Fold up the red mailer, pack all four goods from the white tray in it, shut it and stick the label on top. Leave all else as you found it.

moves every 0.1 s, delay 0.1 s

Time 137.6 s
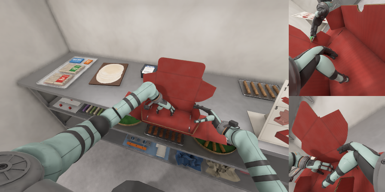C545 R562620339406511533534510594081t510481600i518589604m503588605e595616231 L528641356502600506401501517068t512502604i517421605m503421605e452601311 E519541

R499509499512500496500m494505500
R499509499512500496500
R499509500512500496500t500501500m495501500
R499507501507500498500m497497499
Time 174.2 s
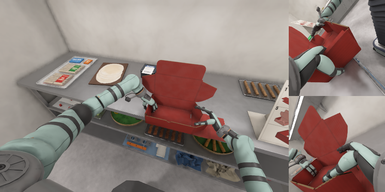C545 R564624338406511532531486594081t513490603i517588605m504590605e585620231 L505639360500600500406500534025t512479604i518442606m503442605e436591317 E519541

Rt502511501m497499500
Rt502512500 Li501501499
Rt502515498
Rt502514496
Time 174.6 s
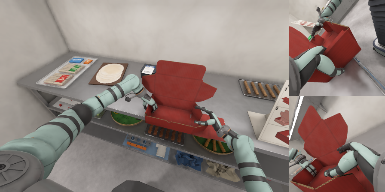C545 R564624338406511532531486594075t515502604i517588605m504589605e585620231 L505639360500600500406500534025t512479604i518442605m504442606e436591317 E519541

Rt501508498 Lm500501499
Rt499495500 Li500502500
Rt497482502 Li499502500
hold
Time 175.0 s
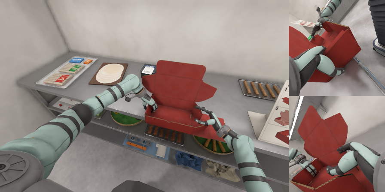C545 R564624338406511532531486594067t516509603i517588605m504589605e585620231 L505639360500600500406500534025t512479604i518442605m504442605e436591317 E519541

hold
hold
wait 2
Lt500495500i500499500m500504500
hold
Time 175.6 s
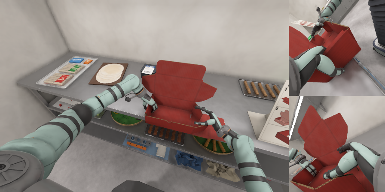C545 R564624338406511532531486594081t514495604i517588605m504589605e585620231 L505639360500600500406500534024t512478604i518442605m504443605e436591317 E519541

Lm500499500
Lt500496500
Lt500496500m500498500
L500498499t500496500
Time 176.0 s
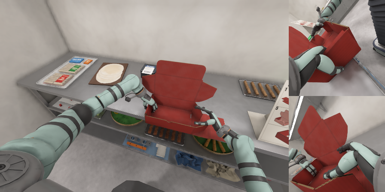C545 R564624338406511532531486594081t514495604i517588605m504589605e585620231 L505639360500600500406500534020t513474604i518441605m504442605e436591317 E519541

Lt500496500
Lt500496500
Lt501495498i500504499m500503499
Lt502481491i500514496m500508497
Lt504469482i499522492m500512495
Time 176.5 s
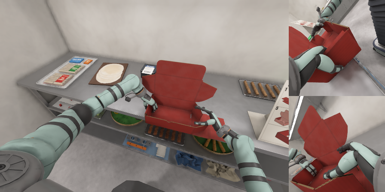C545 R564624338406511532531486594081t514495604i517588605m504589605e585620231 L505638360500600500406500534016t513470604i518442605m504442605e436591317 E519541

Lt505467479i499522491m500512495
R500500499 Lt504470481i499517493m500507497
hold
hold
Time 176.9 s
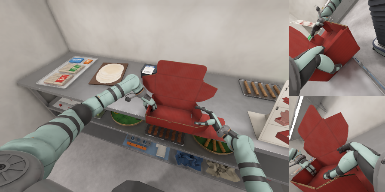C545 R564624338406511532531486594081t514495604i517588605m504589605e585620231 L505639360499600500406499533004t513465602i516449603m503449602e436591316 E519541

hold
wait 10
L501503499500498499500t502483492i501510497m500504499
L502507499500496499500t500498500i500501500m500501500
L501510498500497499500t500501500i500499500m500499500
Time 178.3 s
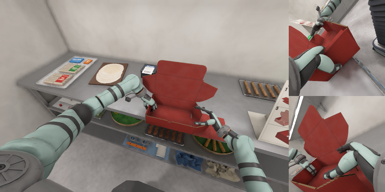C545 R564624338406511532531486594081t514495604i517588605m503589605e585620231 L505639360499600500405499532004t513465602i516449603m503449603e436591316 E519541

L500514499
hold
Rt500506501 L498511499
Rt501511501 Lt501495499i500501500m500502500
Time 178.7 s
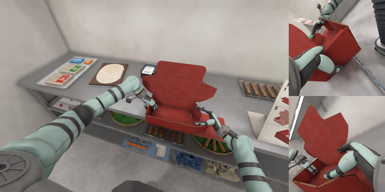C545 R564624339406510532531486594081t514495604i517588605m503590605e585620232 L506640361500600500405500530009t512470603i516448603m503448603e436592317 E519541

Rt501514500 Lt501494498i500503500m500503500
Rt501513499 Li500504500m500503500
Rt500507499 Lt501493498i500504500
Rt499497500 Lt501492497m500502499
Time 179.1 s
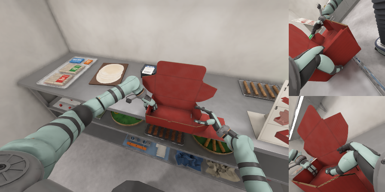C545 R564624339406510532531486594067t515510604i517588605m503590605e585620232 L506640361500600500405500530007t512470603i516451604m503450603e436592317 E519541

Rt499488500 Lt501501501i502495502m500498503
Rt499488500 Lt501496499i502500500m500498502
Rt499490499 Lt502482493i501509496m501503499
Rt499492499 Lt504469484i500520491m501509496
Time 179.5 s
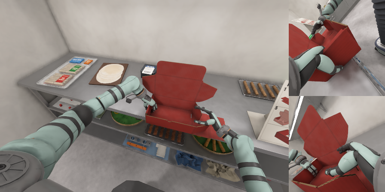C545 R564624339406510532531486594076t514501604i517588605m503590605e585620232 L506640361501600500405500530009t513470604i517449605m503449605e436592317 E519541

Lt505466480i499520490m501510495
Li500520490m500509496
L498511500
Rt501506501 Lt506467480
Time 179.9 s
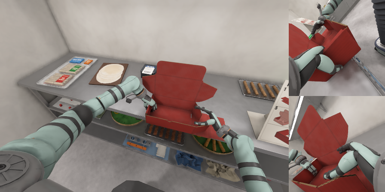C545 R564624339406510532531486594081t514495604i517588605m503590605e585620232 L506640361500600500404500530003t512468603i517453603m504452603e437592317 E519541

Rt501506501
Rt501510501
Rt501505501
Rt500501500
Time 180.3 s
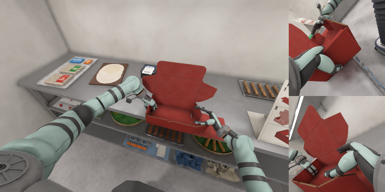C545 R564624339406510532531486594076t514500604i517588605m503590605e585620232 L506640361500600501404500530003t513468603i518453604m503452603e437592317 E519541

Rt500497500
hold
Rt500495499
Rt500497500
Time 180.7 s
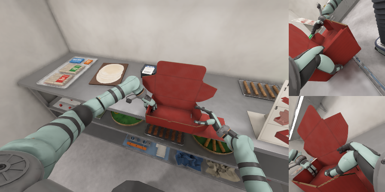C545 R564624339406510532531486594075t515501605i517588605m503590605e585620232 L506640361500600501404500530003t513468603i518453604m503452603e437592317 E519541

R500499501t500501500i500501500m499500500
R500497501m501500500
R500496501t500501500m501500500
R502495501t500499500i500501500m501500500
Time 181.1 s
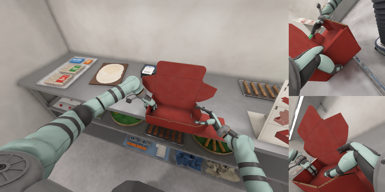C545 R564623339406511532531486594076t515501605i518589604m503590605e586620232 L506640361500600501404500530003t513468603i518453604m503452603e436592317 E519541

R511489498497500498500t500497500
R521485493494500496500t500495500m499500500
R533493489489500493500t499491499
R541505488486500490500t499492499m499500500
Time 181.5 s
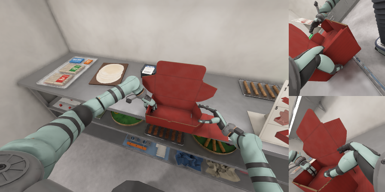C545 R569619337406515532531490595079t515498605i518589604m503590605e592618230 L506640361501600501405500530003t513468603i518453604m503452603e437592317 E519541

R531522491491499493500m501500500
R514533497t499498499m501500500
R493528505499500500500
R477519511
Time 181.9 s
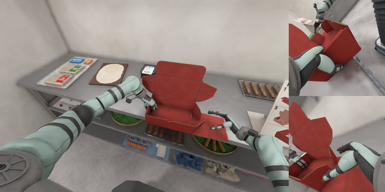C545 R581630333408527528529500596081t513490603i518588604m503590605e598614229 L506640361500600501404500530003t513468603i518453604m503452603e436592317 E519541

R469510514
R468504515
R469502514
R471500513
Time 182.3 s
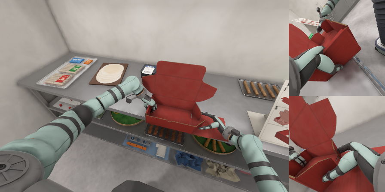C545 R569634339408527528530500596081t513490603i517588604m504590605e592617233 L506640361500600501405500530003t513468603i518453604m503452603e436592317 E519541

R471499512
R470500511
R469500511i501501500
R471499510
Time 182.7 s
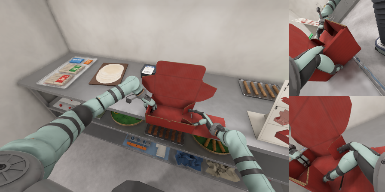C545 R556634344408527528530500596081t512490603i517588605m504590605e587618238 L506640361501600501405500530003t513468603i518453604m503452603e436592317 E519541

R482499506
hold
hold
Rt501499499
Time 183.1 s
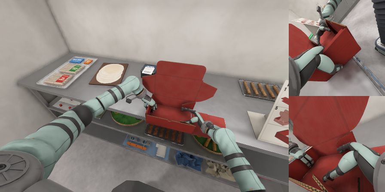C545 R550634346408527529530500595081t513490603i518589604m504589605e585618239 L506640361501600501405500530003t513468603i518453604m503452603e436592317 E519541

hold
hold
Rt500500499i499500500
R500500502t500501500
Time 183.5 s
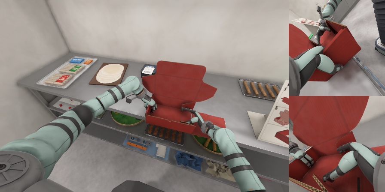C545 R550634346408527528530500596081t513490602i518589604m504589605e585618239 L506640361501600501405500530003t513468603i518453604m503452603e436592317 E519541

Rt500502500
Rt501503501
hold
hold
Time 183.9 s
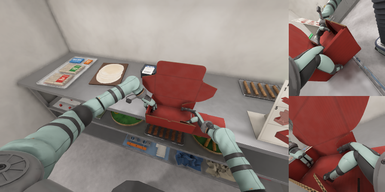C545 R550634346408527529530500596081t513493603i517589604m504589605e585618239 L506640361501600501405500530003t513468603i518453604m503452603e436592317 E519541

Rm500501500
hold
hold
Rt501490498i502512495m500514497
Rt500482494i502511495m500520493
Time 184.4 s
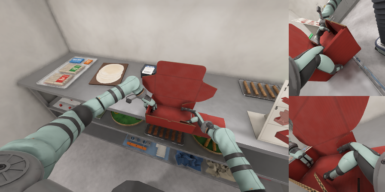C545 R550634346408527529530500596081t514493603i517590604m504591605e585618239 L506640361501600501405500530003t513468603i518453604m503452603e436592317 E519541

Rt500483494i502510495m500520492
Rt499487494i501510494m501519489
Rt497493496i501509494m501518489
Rt495495497m501516491
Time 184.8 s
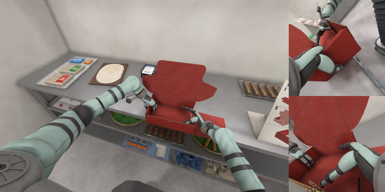C545 R550634346408527528530500596081t514480599i519600599m504606601e585618239 L506640361501600501405500530003t513468603i518453604m503452603e436592317 E519541

Rt494497497m500513492
Rt495498498m500511494
Rt495499498m500510495
hold
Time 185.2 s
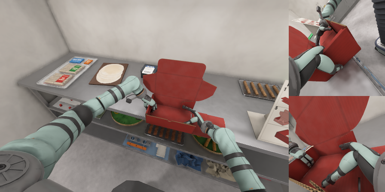C545 R550634346408527528529501596081t511481599i520604597m504608600e585618239 L506640361500600501404500530003t513468603i518453604m503452603e437592317 E519541

hold
R500499498501501499500t483497495m500499500 L498511498
R499499495t484497495m500498500 L497511497
R497500493500501500500t485495495m500495502 L497511496500502500500
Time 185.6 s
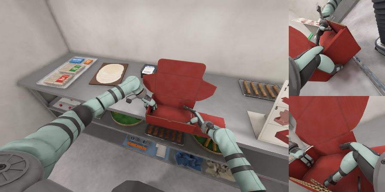C545 R550634345408528529530500595081t499483598i520604597m504608600e585618237 L506640360500600501404500530003t513468603i518453604m503452603e436592316 E519541

R497499492500502500500t491496495m500495502 L496511495
R497499491t494496496m500497502 L496511495
R499499491t493498495m500501500 L496511495499501501500
R513499491t496499498i501506496m500503499 L496511495
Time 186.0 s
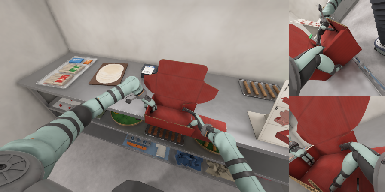C545 R549634341409528531532500595081t490481595i520604597m504604603e586619233 L506640359500600500405500531003t512468603i518453604m503451604e435592316 E519541

R529499491t497501498i501507494m500504498
R535498491t498500499i500504497m500506497
R536498491i500504496
R536498490t504497501i500506495m500505497
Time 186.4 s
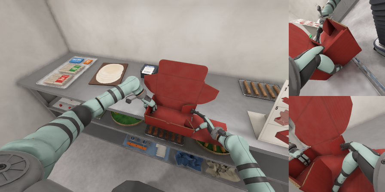C545 R561634338409528531532500595081t487482593i520608594m504608601e590618230 L506640359500600500405500532003t512468603i518453604m503451604e435592316 E519541

R534498487500501500500t507497502i500501499m500502499
R532498479499504499500t508496502i500499501m500499501
R531498470499507497500t505497500m500497502
R528499461498511495500
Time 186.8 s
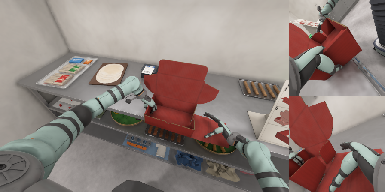C545 R578634328412530536538500593081t495481596i520609593m504610600e597616218 L506640359500600500405500532003t512468603i518453604m503451604e435592316 E519541

R524500453497513494500
R521500450497514494500e503493440
R518499453497513495500
R510498472499508497500
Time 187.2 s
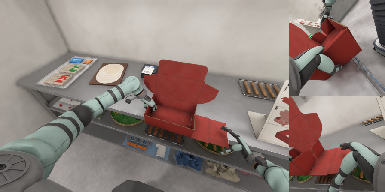C545 R589635307424540551556500583081t495477594i520608594m504608601e599613193 L505640359500600500405500532003t512468603i518453604m503451604e435592316 E519541

R502499492
hold
hold
hold
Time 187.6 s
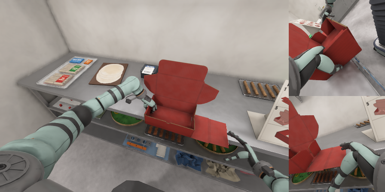C545 R590635306425541553558500582081t495477594i520608594m504608601e599613191 L506640359500600500405500532003t512468603i518453604m503451604e435592316 E519541

hold
R499499500
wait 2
Rt500501501i500495503m500493502
Rt501507504i498487508m500485505
Rt502514507i498486508m500485505
Rt504520507i498488507m500487503
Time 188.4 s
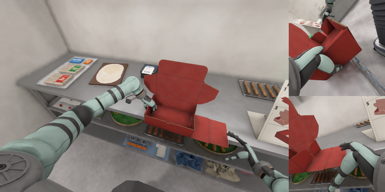C545 R590635305425540553558500582081t496480596i520603597m504602603e599613191 L506640359500600500405500532003t512468603i518453604m503451604e435592316 E519541

Rt505524506i499488505m500491500
Rt506531505m500494499
Rt504524502
Rt503517501
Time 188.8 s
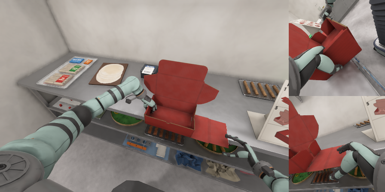C545 R590635306425540553558500582070t500505604i518587605m504588605e599613191 L506640359500600500405500532003t512468603i518453604m503451604e435592316 E519541

Rt502511499
Rt502509498
hold
Rt501504499
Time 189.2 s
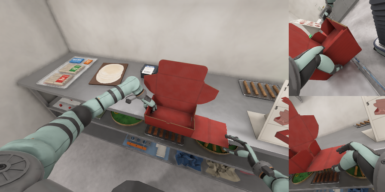C545 R590635306425540553558500582049t504524604i517585606m504587605e599613191 L506640359500600500405500532003t512468603i518453604m503451604e435592317 E519541

R497499497499501500500
R491502480499506499500
R485507463499511499500
R485519465499514499500
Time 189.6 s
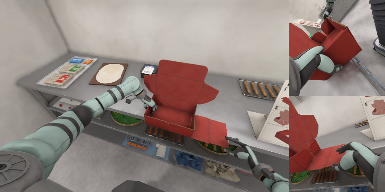C545 R588636299429542557563500578046t505528603i517585606m504587605e592613181 L505640359500600501405500532003t512468603i518453604m503452604e435592316 E519541

R489530479499513499500e447515480
R493528502499509499500e461517504
R497519522499506499500e478518523
R500507531e488516530
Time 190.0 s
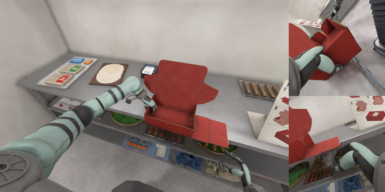C545 R585647295440543568575500566046t505528603i517585606m504587605e576620181 L506640359500600500405500532003t512468603i518453604m503451604e436592317 E519541

R501495530e492513529
R500483519500499499500e494508518
R498473508500498499500i501504498e497503507
R496465504499495497500i501508497 L497510498
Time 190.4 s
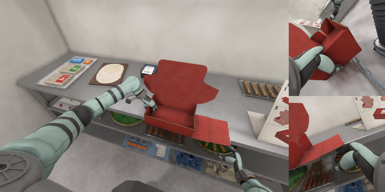C545 R585645304441544568575500566046t505528603i517585606m504587605e574624189 L506640359500600500405500532003t512468603i518453604m503451604e435592316 E519541

R495460506499490495500
R495461508499482492500i501509496
R495465510499476489500i501509496
R495470512501474487500i501508496e559473524
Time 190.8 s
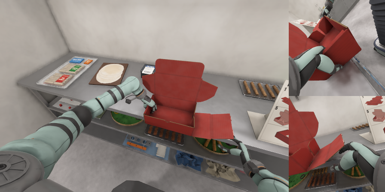C545 R583628307433551554560494580048t505528603i518590604m504587605e592618194 L506641359501600500405500532003t512468603i518453603m503452603e436592316 E519541

R495475513503474485500e548474528
R496481513505475484500e536477528
R497486513508476483500e525482528
R497489514510476483500e517487529
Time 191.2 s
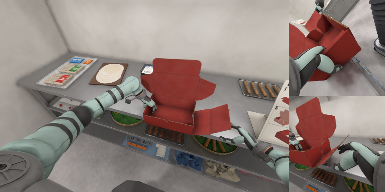C545 R581619312431565531523479595050t505528603i518594602m504587605e608609206 L505641359501600500405501532003t512468603i518453603m503452603e435593316 E519541

R497491514510477484500e511491530
R497492513511477485500e506493530
R496493512511476485500e503494530
R496494513512476486500
